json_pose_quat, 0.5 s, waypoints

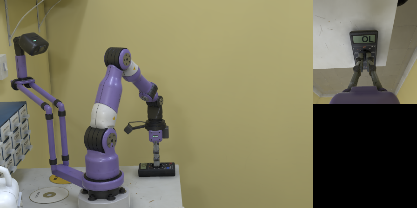R 278 67 793, 0 0 -100, 71 70 0, 6. Camera -806 -1057 1391, 67 70 -25, 71 -70 -3
{"arm": {"position": [0.278, 0.067, 0.793], "rotation": [0.000, 0.388, 0.922, -0.001], "gripper": 0.006}}

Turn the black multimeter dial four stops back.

{"arm": {"position": [0.279, 0.067, 0.800], "rotation": [0.000, 0.389, 0.921, -0.001], "gripper": 0.050}}
